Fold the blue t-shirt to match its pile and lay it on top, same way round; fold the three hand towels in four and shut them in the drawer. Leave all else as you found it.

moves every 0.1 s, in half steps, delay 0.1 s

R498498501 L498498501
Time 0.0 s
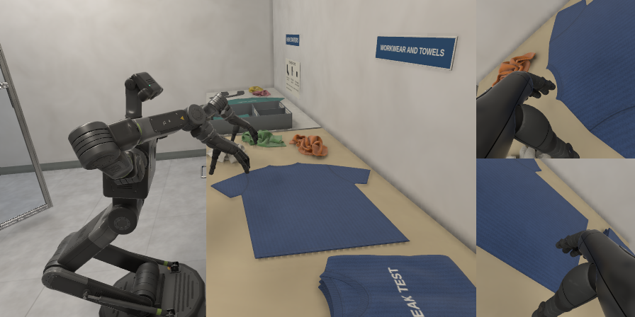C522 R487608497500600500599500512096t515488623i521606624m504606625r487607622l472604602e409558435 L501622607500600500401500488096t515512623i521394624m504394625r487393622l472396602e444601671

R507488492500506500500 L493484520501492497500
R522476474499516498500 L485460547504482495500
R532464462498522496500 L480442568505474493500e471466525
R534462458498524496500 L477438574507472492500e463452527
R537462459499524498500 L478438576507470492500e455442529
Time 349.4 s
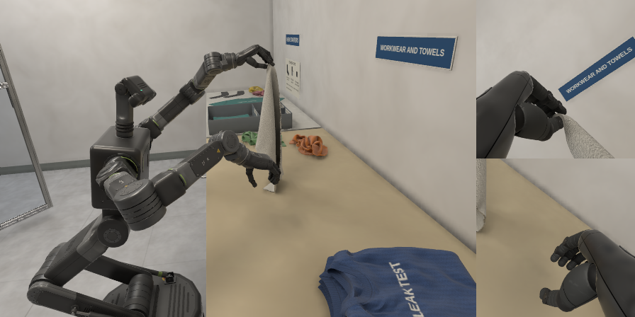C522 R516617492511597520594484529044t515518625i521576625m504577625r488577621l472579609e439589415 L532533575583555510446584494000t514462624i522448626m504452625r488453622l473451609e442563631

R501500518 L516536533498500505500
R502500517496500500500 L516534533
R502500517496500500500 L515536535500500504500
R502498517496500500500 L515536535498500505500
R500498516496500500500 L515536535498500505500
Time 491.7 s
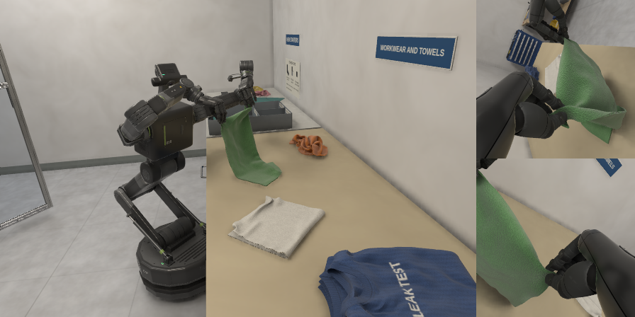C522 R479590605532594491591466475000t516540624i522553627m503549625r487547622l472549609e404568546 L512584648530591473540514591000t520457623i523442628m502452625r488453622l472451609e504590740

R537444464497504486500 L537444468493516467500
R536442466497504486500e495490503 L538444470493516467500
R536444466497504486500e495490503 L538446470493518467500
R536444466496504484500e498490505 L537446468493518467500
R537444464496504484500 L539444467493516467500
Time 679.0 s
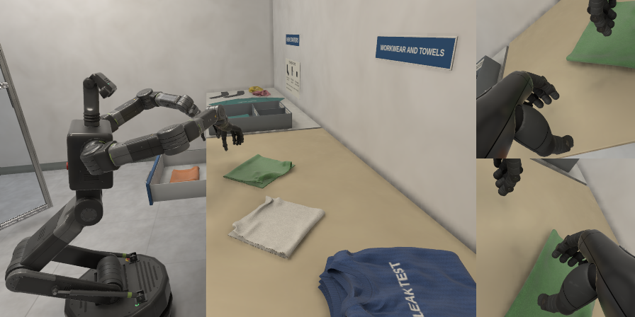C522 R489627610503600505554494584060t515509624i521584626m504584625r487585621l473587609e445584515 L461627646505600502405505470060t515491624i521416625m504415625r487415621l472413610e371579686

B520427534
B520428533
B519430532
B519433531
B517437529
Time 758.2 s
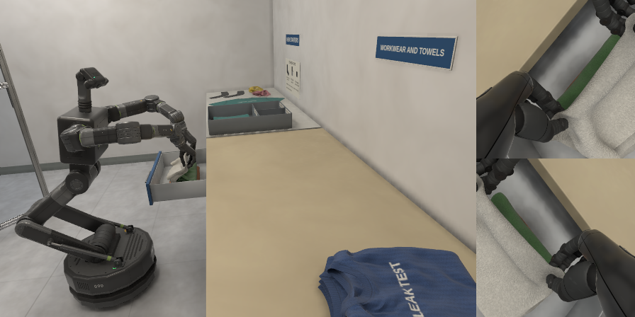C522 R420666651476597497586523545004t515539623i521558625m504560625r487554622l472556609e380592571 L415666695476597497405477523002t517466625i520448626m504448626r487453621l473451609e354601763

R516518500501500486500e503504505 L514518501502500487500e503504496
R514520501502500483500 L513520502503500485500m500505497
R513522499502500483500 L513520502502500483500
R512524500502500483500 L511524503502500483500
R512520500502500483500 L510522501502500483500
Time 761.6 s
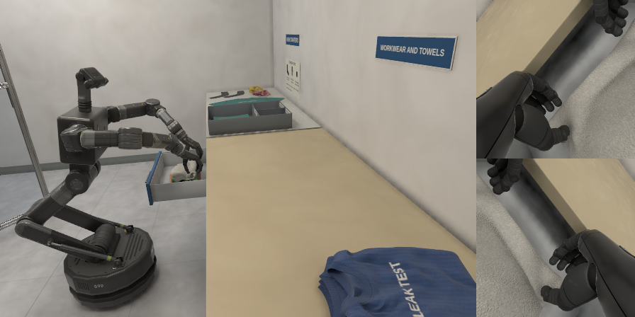C522 R428675652500600500589500545032t515522624i521569625m504569625r488570622l472571609e380597571 L423675696500600500403500522029t515475624i521431625m504431625r488431621l472429609e354606764

Rt500501500
hold
Rt500502500
Rt499502500
Rt499503500
hold
Rt500502500
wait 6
Rt501500500 L497496499
R497496499
Rt501499500
hold
Rt500499500
hold
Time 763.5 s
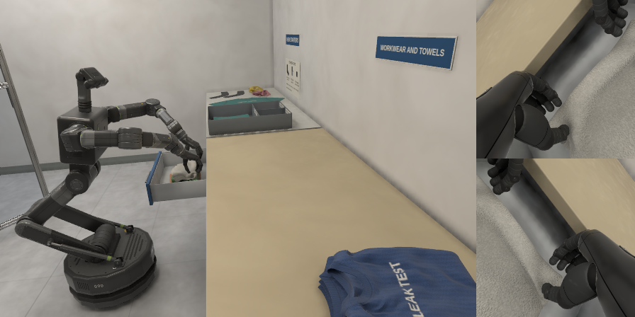C522 R428675652500600500589500545030t515525624i521569625m504569625r488570622l472571609e380597571 L423675696500600500403500522029t515475624i521431625m504431625r488431621l472429609e354606764

L497496499
R497488499 L497488499
R497480499e499484503 L497480499
R498474501 L496474500
R498476501 L496474500
R497474499 L496474500
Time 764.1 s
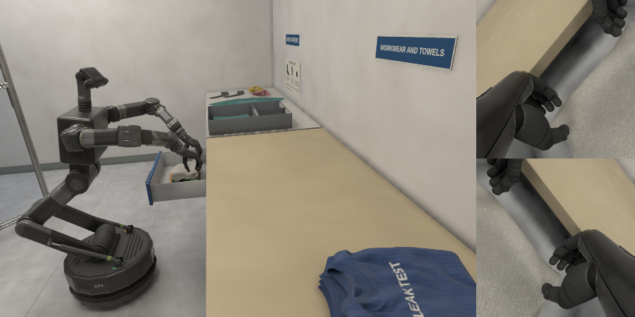C522 R428671652501600500589500545030t515524624i521569625m504569625r488570622l472571609e380594571 L423671696500600500403500522029t515475624i521431625m504431625r488431621l472429609e353604764

R499474498 L496474497
R499474498 L496474497e502482499
R498474501 L496474497
R498474501 L495476498
R498476501 L496476500
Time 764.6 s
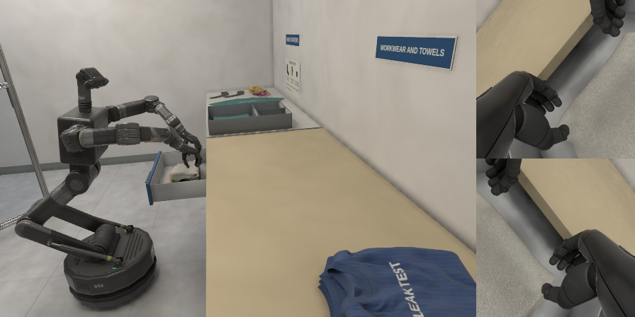C522 R428665652501600500589500545030t515524624i521569625m504569625r488570622l472571609e379591570 L422665696500600500403500522029t515475624i521431625m504431625r488431621l472429609e353600765

R497486499
R497494499 L497492499
hold
hold
R497494499 L497494499
R487476498 L488478500499500498500
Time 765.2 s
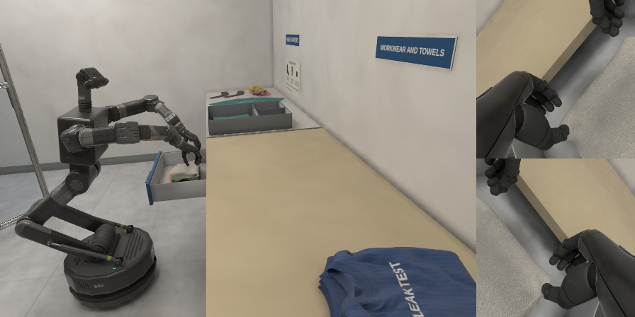C522 R428663652500600500589500545030t515524624i521569625m504569625r488570622l472571609e379590569 L422663696500600500403500522029t515475624i521431625m504431625r488431621l472429609e352599765

R477458496501500497500e489472488 L478458498500500496500
R472446495502500495500 L471444498500500496500
R471444493503500494500 L470444498500500496500
R471446493 L472446499498500496500
R471446493503500496500 L470448498498500496500
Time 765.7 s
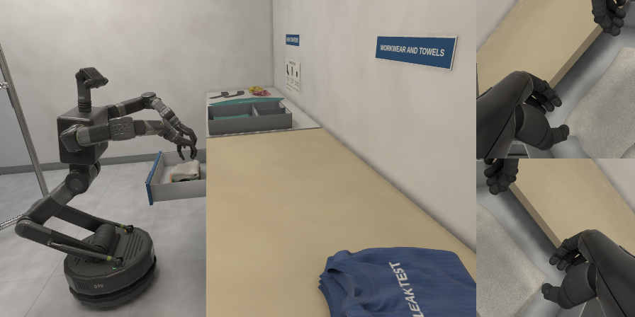C522 R422651650504600502589496545030t515524624i521569625m504569625r488570622l472571609e375584565 L416651695504600499403504522029t515475624i521431625m504431625r488431621l472429609e348594769

R460450494 L460450497e482472512
R449454494 L449454494
R443456495e481470486 L443456492e489484504
R442458493e481468486 L441458492e482478512
R442460493 L443458495500500500500
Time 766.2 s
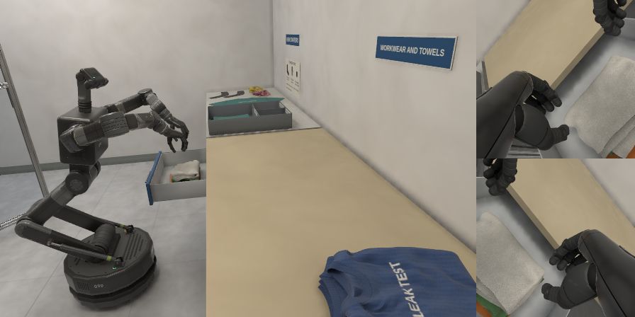C522 R410640649505600502589494545030t515524624i521569625m504569625r488570622l472571609e370577560 L404640694505600499403505522029t515475624i521431625m504431625r488431621l472429609e344589772

R444458494 L446456493
R463476495 L463476495
hold
R500498500
hold
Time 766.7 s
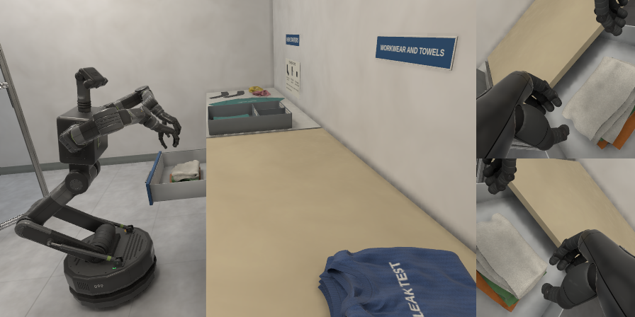C522 R402634648505600502589494545030t515524624i521569625m504569625r488570622l472571609e367574558 L397634693505600499403505522029t515475624i521431625m504431625r488431621l472429609e341586774

L497498499
B496500500
B484500500
B468500500
B454500501
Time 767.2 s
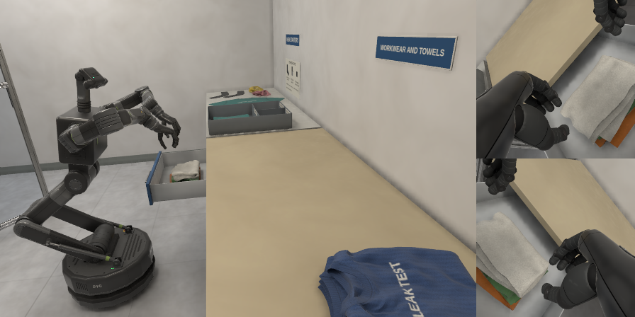C522 R398635648504600502589495545030t515524624i521569625m504569625r488570622l472571609e361574557 L392635693504600499403505522029t515475624i521431625m504431625r488431621l472429609e335585773

B446500501
B443500501
B447500501
B459499501
B475499500
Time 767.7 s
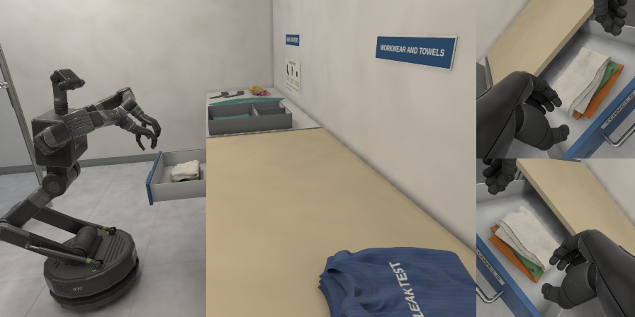C522 R369634645506600502589494546030t515524624i521569625m504569625r488570622l472571609e336574554 L363634690506600499403506522029t515475624i521431625m504431625r488431621l472429609e308586770

hold
hold
hold
hold
hold
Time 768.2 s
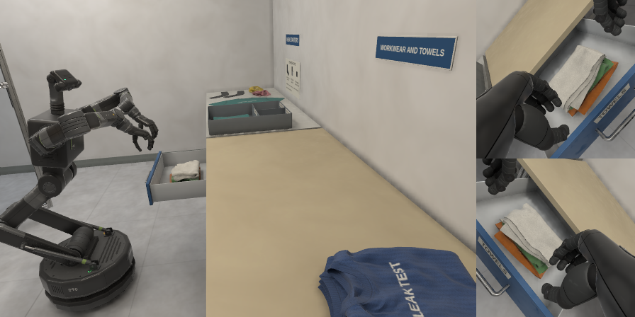C522 R369635644505600502589495546030t515524624i521569625m504569625r488570622l472571609e334574554 L363635689505600499403505522029t515475624i521431625m504431625r488431621l472429609e306586769

hold
hold
hold
hold
Re508524498
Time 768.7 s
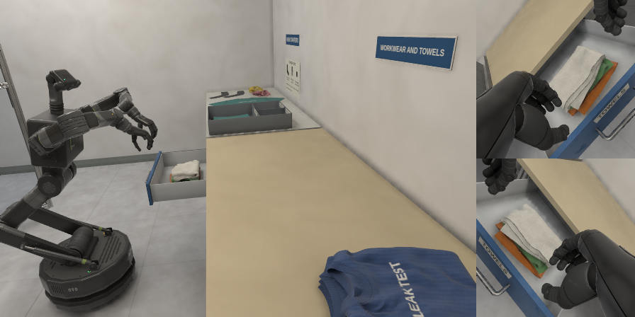C522 R368634644505600502589495546030t515524624i521569625m504569625r488570622l472571609e333574554 L362634689505600499403505522029t515475624i521431625m504431625r488431621l472429609e306586769

R496496500e517552493
Re520572491 L497496499
Re519576494
Re518576499
Re516574505
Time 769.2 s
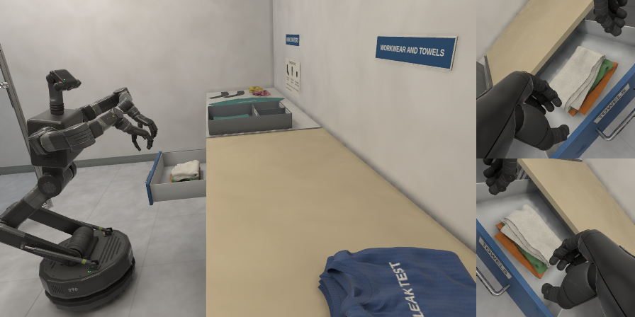C522 R368634644505600502589494546030t515524624i521569625m504569625r488570622l472571609e338590552 L362634689505600499403505522029t515475624i521431625m504431625r488431621l472429609e306585770

Re515576506
Re513576511
Re511580517
Re509578520
Re507578526
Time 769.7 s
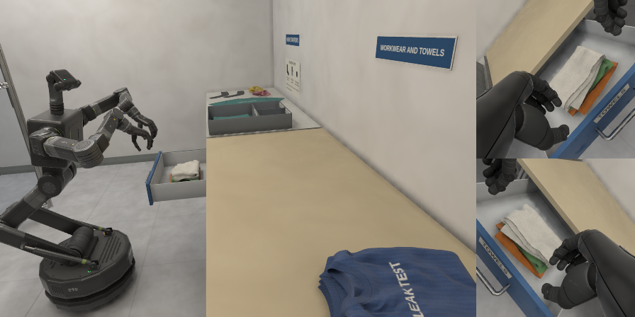C522 R368634644505600503589494546030t515524624i521569625m504569625r488570622l472571609e341609555 L362634689505600499403505522029t515475624i521431625m504431625r488431621l472429609e306585770

Re506578531
Re504578537
Re500576541
Re498576547
Re495574553
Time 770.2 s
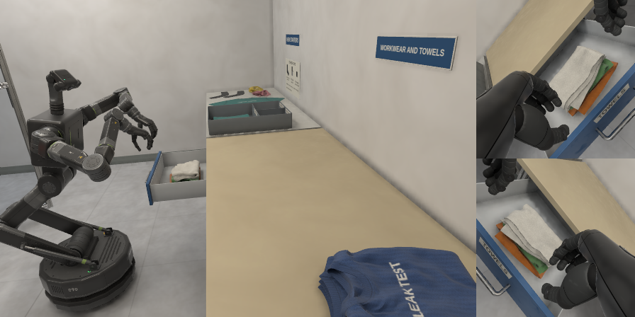C522 R368634644505600503589494546030t515524624i521569625m504569625r488570622l472571609e341629565 L362634689505600499403505522029t515475624i521431625m504431625r488431621l472429609e306585770

Rt500499500m500501500r500501500l500501500e492572557
R489512508502504492500
R476530518505508484500
R466540525506510478500
R463544527508512477500
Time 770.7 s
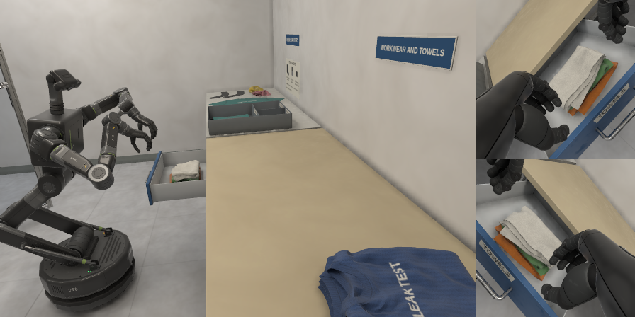C522 R365639647514599505590485541031t515524624i521569625m504570625r488570622l472572609e338643572 L362634689505600499403505522029t515475624i521431625m504431625r488431621l472429609e306585769

R464544529510512476500
R464544529510512476500
R462544530508512477500
R461546528508512477500
R464546526508512477500
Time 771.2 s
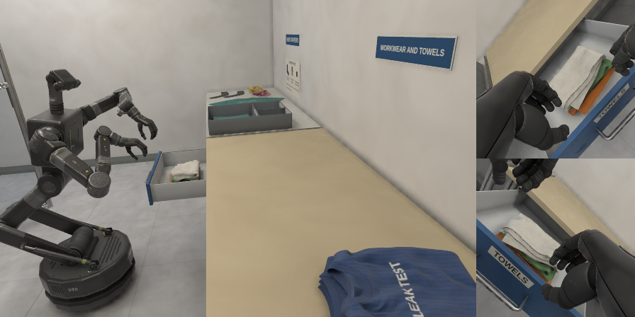C522 R356651655534593510589464530031t515524624i521569625m504570625r488570622l472572609e331654576 L362634689505600499403505522029t515475624i521431625m504431625r488431621l472429609e306585769

R465544528510512476500
R475548525508512477500e475534513
R484554520505510477500e475528505
R494556515505510477500e474526498
R494558515505510477500e470526500
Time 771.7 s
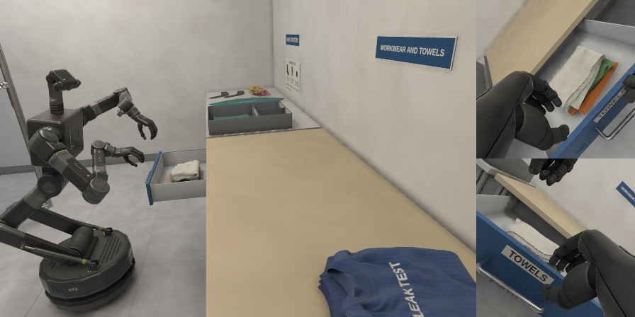C522 R352663661554584511582445518031t515524624i521569625m504570625r488570622l472572609e324662578 L362634689505600499403505522029t515475624i521431625m504431625r488431621l472429609e306585769

R495560516504510475500e471528505
R495560516504508475500e473526508
R495558516505508477500e474526514
R497558515505510477500e474524519
R495542512504506482500
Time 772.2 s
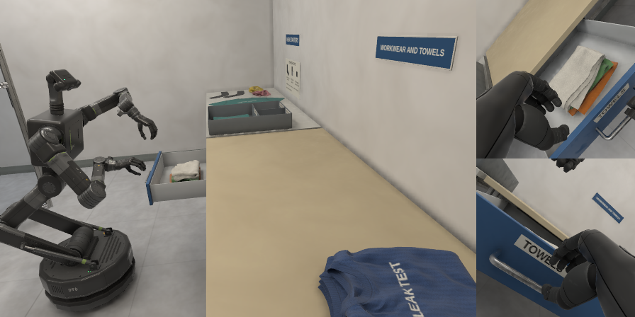C522 R352679665571570509569428509031t515524624i521569625m504570625r488570622l472572609e317669581 L362634689505600499403505522029t515475624i521431625m504431625r488431621l472429609e306585769

R496518505
hold
R501498497
hold
hold
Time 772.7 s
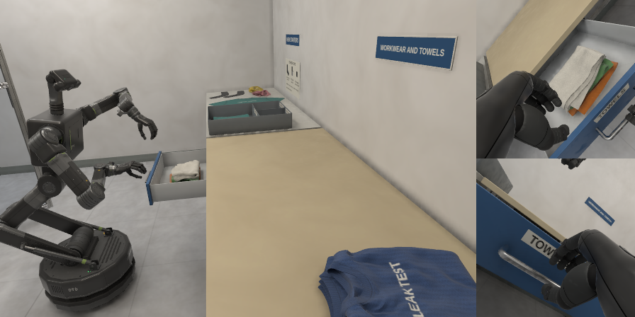C522 R351681666574567509567426508031t515524624i521569625m504570625r488570622l472572609e316670582 L362634689505600499403505522029t515475624i521431625m504431625r488431621l472429609e306585769

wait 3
R508504498
R515512499
R521516500
R519516501
R519516501
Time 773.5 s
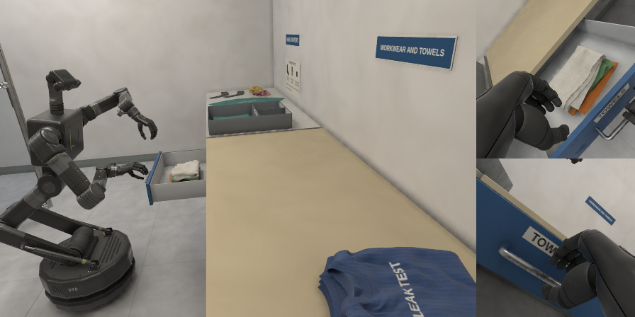C522 R355684666574567509567426508031t515524624i521569625m504570625r488570622l472572609e316670581 L362634689505600499403505522029t515475624i521431625m504431625r488431621l472429609e306585769

R519516501
R519514501
R517514502
R509508500
Re506496503
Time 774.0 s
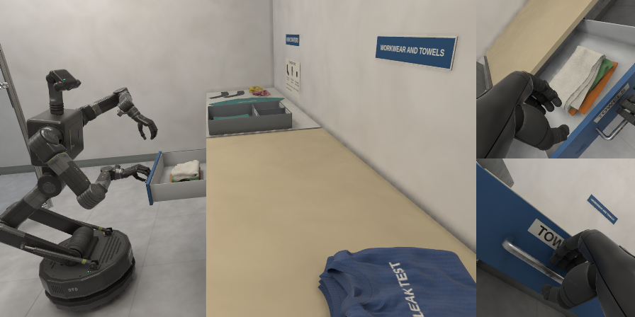C522 R360688667574567509567426508031t515524624i521569625m504570625r488570622l472572609e316669581 L362634689505600499403505522029t515475624i521431625m504431625r488431621l472429609e306585769

R499498498
hold
hold
Rt500505500i500495500m500495500r500495500l500495500
hold
Ri500495500m500495500r500495500l500495500
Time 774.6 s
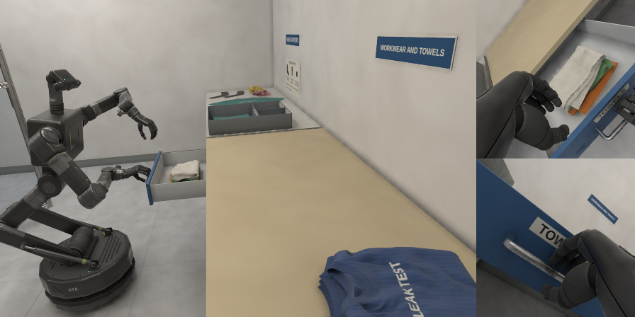C522 R360688667574567509567426508026t515526624i521567625m504567625r488568622l472570609e317669581 L362634689505600499403505522029t515475624i521431625m504431625r488431621l472429609e306585769

Rt500504500i500495500m500495500r500495500l500494500
Rt500504500i500495500m500495500r500495500l500494500
Ri500495500m500495500r500495500l500494500
Rt499504500i500495500m500495500r500495500l500494500
Rt499504500i500495500m500495500r500495500l500494500
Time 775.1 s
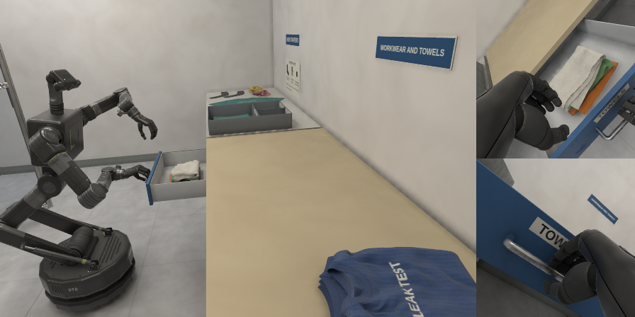C522 R360688667574567509567426508013t516532624i521559625m504560625r488560622l472561609e317669581 L362634689505600499403505522029t515475624i521431625m504431625r488431621l472429609e306585769

Rt500504500i500494500m500495500r500495500l500494500
Rt500504500i500494500m500495500r500495500l501495500
Rt500505500i500495500m500495500r500495500l501499500
Rt500505500l501500499
Rt501506498i499495498m500499499r500494500l500498499
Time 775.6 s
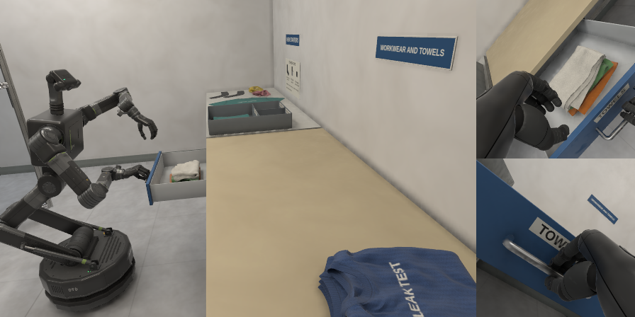C522 R360688667574567509567426508001t515537625i521553627m504552625r487553622l472556610e317669581 L362634689505600499403505522029t515475624i521431625m504431625r488431621l472429609e306585769

Rt502517493i499488495m501497498r500497499
R499498498500502500500t504527487i498482492m501495497r501495498
Rt504528486i498483492m500495497r501494497l501497499
Rt503528486i497483492m500495497r501495498
R496496500t502527487m500496498
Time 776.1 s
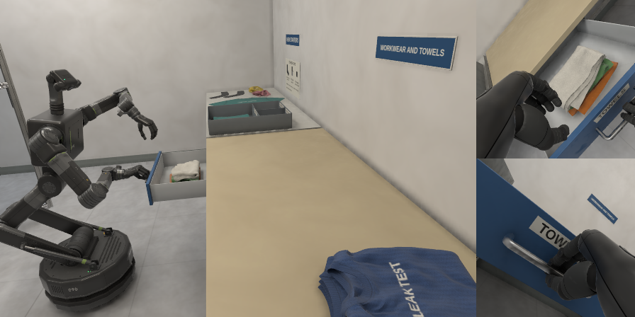C522 R360689667574567508567426508000t516540623i524550625m504548623r487550622l472555609e317669582 L362634689505600499403505522029t515475624i521431625m504431625r488431621l472429609e306585769

hold
Rt503527487m500497499
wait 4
R502496499
R507496501
R512496500
R516496500
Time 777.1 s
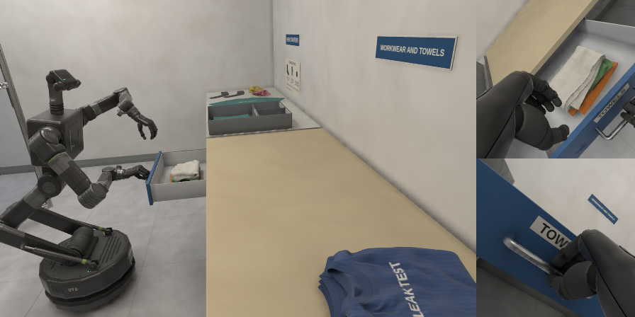C522 R361689667573567508567426509000t515540623i521550625m504547623r488549622l472555609e317669582 L362634689505600499403505522029t515475624i521431625m504431625r488431621l472429609e306585769

R526496502502500499500
R536496503
R540496503
R539496504
R539496504e517488507
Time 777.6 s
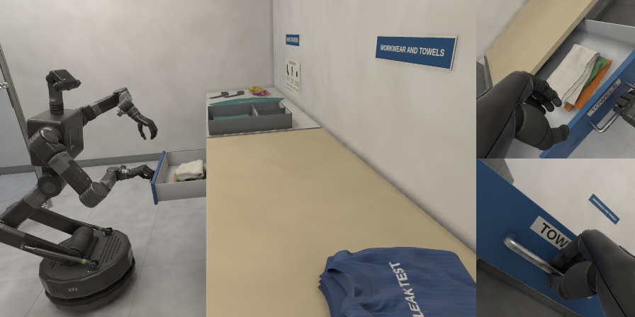C522 R369689668574567509567426509000t515540623i521549625m504547623r488548621l472555609e320667582 L362634689505600499403505522029t515475624i521431625m504431625r488431621l472429609e306585769

R539496504e519486506
R539496504
R537496505
R539494504
R539494504i498485493m501498498
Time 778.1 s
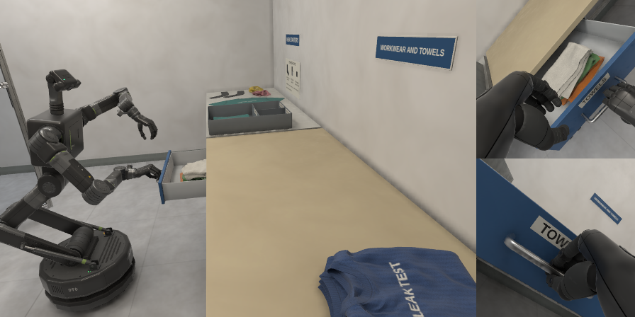C522 R378689669574567509567426509000t515540623i521549625m504547623r488548621l472555609e323665583 L362634689505600499403505522029t515475624i521431625m504431625r488431621l472429609e306585769

R540494506
R538494507
R538494507e516486512
R538494507l501497499e517486511
R538494507e516488512
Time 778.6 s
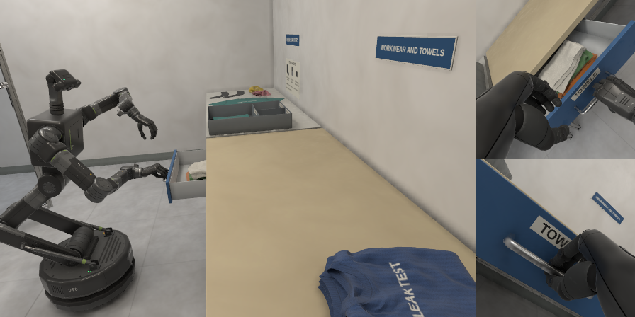C522 R387689670574567509567426508000t515540623i523549625m505547622r488548621l472555609e326662585 L362634689505600499403505522029t515475624i521431625m504431625r488431621l472429609e306585769

R533494507e511492512
R522494506
hold
Rl502497499
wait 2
R515494506
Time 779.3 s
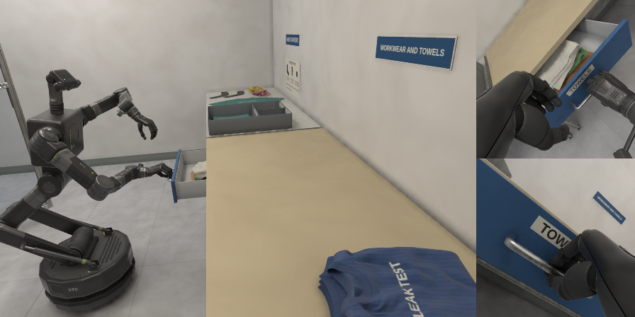C522 R392689670574567509567426508000t515540623i523549625m505547622r488547621l472555609e328661586 L362634689505600499403505522029t515475624i521431625m504431625r488431621l472429609e306585769

R531494506
R540492506t504526488
R541490505m500497499l500499500
R541490505
R539490504e515484515
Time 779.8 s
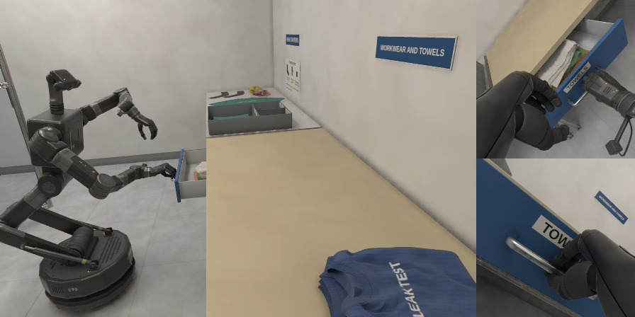C522 R400690671574567509567426508000t515541623i523548624m505547623r488546620l473553609e329660589 L362634690505600499403505522029t515475624i521431625m504431625r488431621l472429609e306585770

R539490504t505525488l500498499e518484515
R539490504
R539492504
R540492503
R540492503t506525488
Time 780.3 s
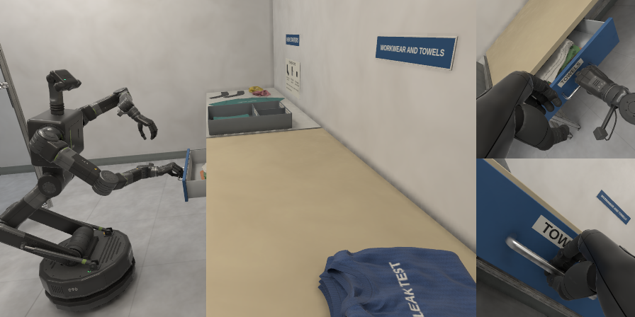C522 R409690672574567509567426508000t515541623i523548624m505547623r488546620l472553609e332657593 L362634689505600499403505522029t515475624i521431625m504431625r488431621l472429609e306585770

R539492504
R538492502
R538492502
R538492502e513482525
R538492502
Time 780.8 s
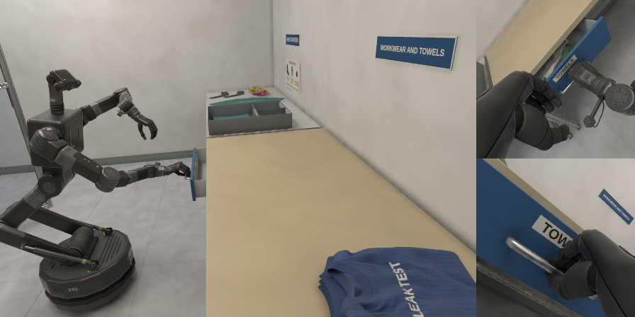C522 R419690673574567509566426508000t515541623i523548624m505547623r488546620l473553609e334654598 L362634689505600499403505522029t515475624i521431625m504431625r488431621l472429609e306585770

R538492502
R539492504
R538492502i497486493
R535492501
R526494502
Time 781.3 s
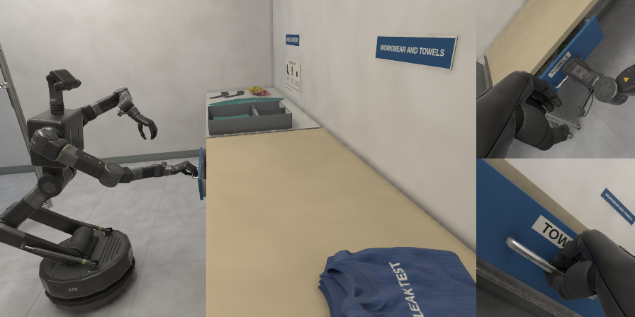C522 R429690674574567509566426509000t514541623i520548625m505547623r488546620l472553609e336651604 L362634690505600499403505522029t515475624i521431625m504431625r488431621l472429609e306585770

R516494500t507526488i500486494
R509494500
R508492498i500485493
R509492500m500497498
R509494500i498485492
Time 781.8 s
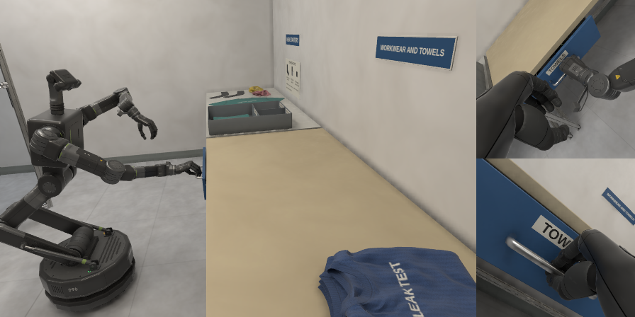C522 R433690674574567509566426508000t515541623i522548625m505547623r488546620l473553609e337650607 L362634689505600499403505522029t515475624i521431625m504431625r488431621l472429609e306585770

R509494500i497485493l499499500
R507494501
R509492500
R509492500l500498500
R509494500
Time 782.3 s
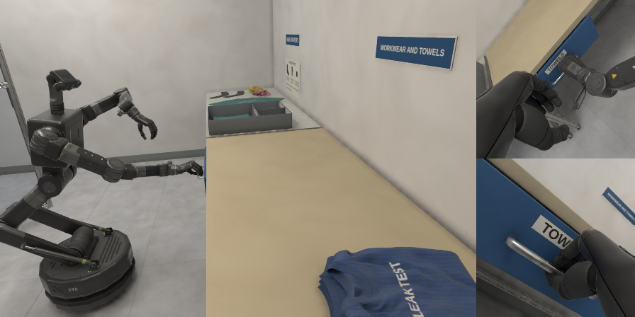C522 R436690675574567509566426508000t515541623i522549625m505547622r488546620l472553609e337649610 L362634690505600499403505522029t515475624i521431625m504431625r488431621l472429609e306585770

R507494501l500497499
R504494500
R504494500
Rl501497499
hold
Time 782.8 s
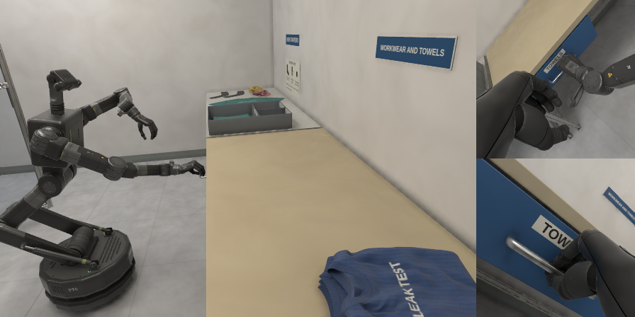C522 R439690675574567509566426508000t515541623i522549625m505547622r488546620l472553609e337648613 L362634690505600499403505522029t515475624i521431625m504431625r488431621l472429609e306585770

Ri497483492
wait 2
R497494499m500497499
R500494500
R502494499
R502494499
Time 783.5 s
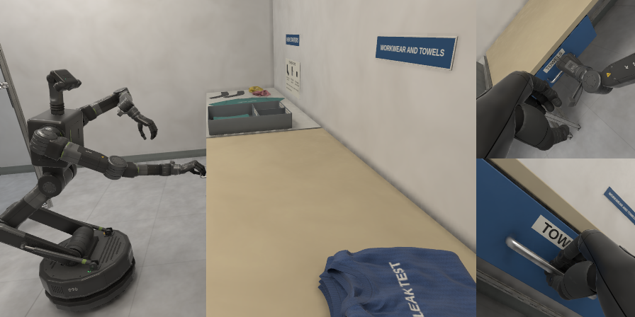C522 R439690675574567509566426509000t515541623i522549625m504546623r488546620l472552609e337647614 L362634689505600499403505522029t515475624i521431625m504431625r488431621l472429609e306585770

R503494501
R504494500t506526488i497482491m500496498l501497499
hold
Ri497483492
Ri498484493
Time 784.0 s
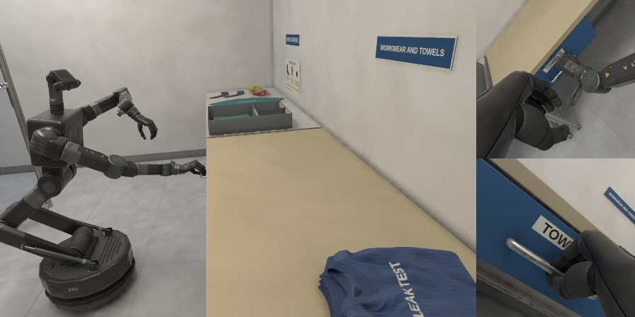C522 R440689675574567509566426508000t515541623i522549625m504545622r488546620l472551609e337647615 L362634689505600499403505522029t515475624i521431625m504431625r488431621l472429609e306585770

hold
Ri497483492
R502494499m501498499
R504494500
R506494499
R509494500
R511494499
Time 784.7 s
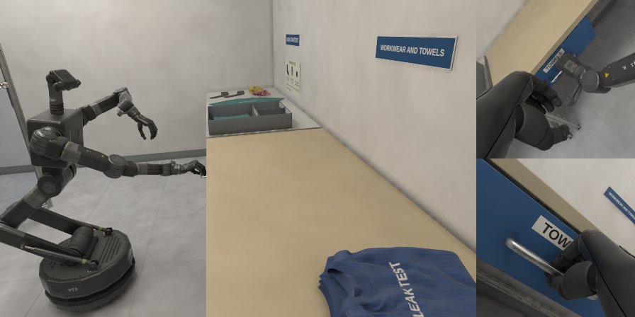C522 R440690675574567509566426508000t515540623i522547625m505545623r488546620l472551609e337647616 L362634689505600499403505522029t515475624i521431625m504431625r488431621l472429609e306585769

Rt507528487i497484492l501499500
hold
hold
Rt504529487i498485493
Rt504528487i498486493
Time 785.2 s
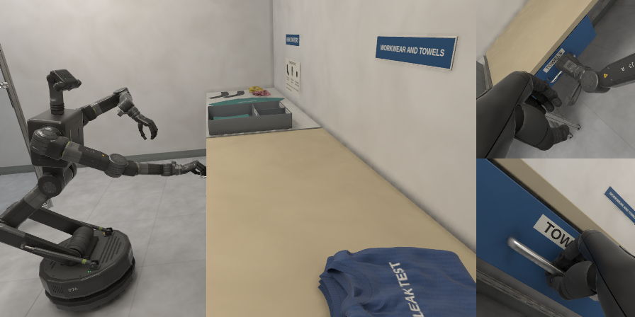C522 R441690676574567509566426508000t514541623i521547625m504545623r488546620l473550609e337646618 L362634690505600499403505522029t515475624i521431625m504431625r488431621l472429609e306585770

R501488497t503518492i499497498m500504500r499506501l498506501
R498488496t502498499i500510501m499517503r499514502l498512501
R497488495t501484501i500522501m500521503r499523502l500517501
R495488496t501481502m500516502r500518501l500515500
R493494495t500483501i500514500m500513501
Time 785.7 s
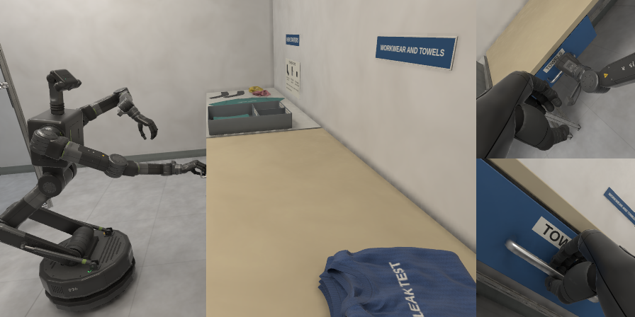C522 R440688676574566509566425508018t515528624i521564625m504559623r487566622l472566610e337646616 L362634690505600499403505522029t515475624i521431625m504431625r488431621l472429609e306585770

R496498493t500493500i500507500m500514502r500505499l500507499
R496500493t500499500i500506500m500516502r500503499
Rt500502500m500516502r500502500
R499498494i500504500m499515502
Rm499514502
